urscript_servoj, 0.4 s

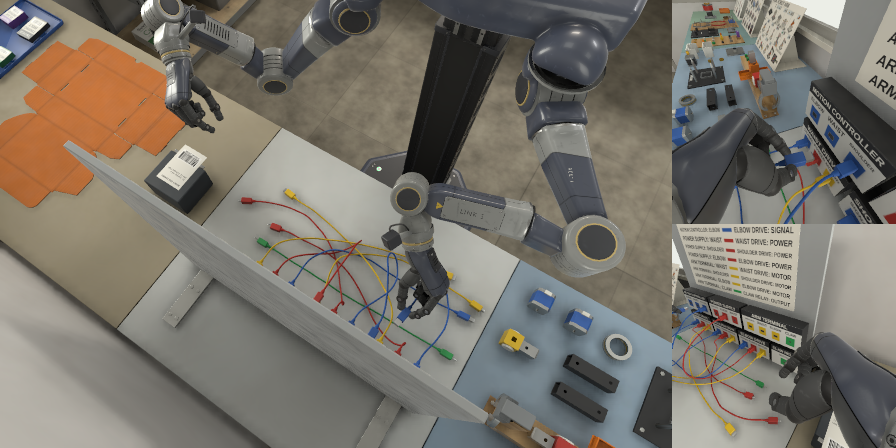R joints 62 47 -10 90 80 -115 -6, 415 -367 273, -1 62 -79, 96 23 17, 11, tips 15 28 124, 15 66 126, 7 44 74, -10 40 66, -21 39 60. L joints 32 82 -95 106 36 -111 165, 528 188 192, 59 -6 -80, -9 -100 1, 3, tips 15 -34 124, 16 -60 125, 7 -45 63, -10 -42 56, -22 -42 51. Torso joints 531. Base. Camera 739 180 1056, -31 -23 -92, -54 84 -3
servoj([1.0788, 0.8118, -0.1832, 1.5702, 1.4030, -2.0123, -0.1080]) # right
rq_move(225) # right
set_thumb([0.015, 0.028, 0.124]) # right
set_index([0.015, 0.066, 0.126]) # right
set_middle([0.007, 0.044, 0.074]) # right
set_ring([-0.010, 0.040, 0.066]) # right
set_little([-0.021, 0.039, 0.060]) # right
servoj([0.5576, 1.4301, -1.6626, 1.8558, 0.6282, -1.9392, 2.8754]) # left
rq_move(247) # left
set_thumb([0.015, -0.034, 0.124]) # left
set_index([0.016, -0.060, 0.125]) # left
set_middle([0.007, -0.045, 0.063]) # left
set_ring([-0.010, -0.042, 0.056]) # left
set_little([-0.022, -0.042, 0.051]) # left
set_torso([0.531])
set_base([0.000, 0.000, 0.0000])

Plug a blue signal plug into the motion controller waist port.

servoj([1.0780, 0.8218, -0.1804, 1.5706, 1.4088, -2.0161, -0.0970]) # right
rq_move(226) # right
set_index([0.015, 0.065, 0.125]) # right
set_middle([0.006, 0.043, 0.074]) # right
set_ring([-0.010, 0.040, 0.065]) # right
servoj([0.5120, 1.4391, -1.6656, 1.6515, 0.6370, -1.8837, 2.8654]) # left
rq_move(255) # left
set_thumb([0.017, -0.050, 0.118]) # left
set_index([0.018, -0.044, 0.119]) # left
set_ring([-0.010, -0.043, 0.056]) # left
set_torso([0.527])
set_base([0.000, 0.000, -0.0001])
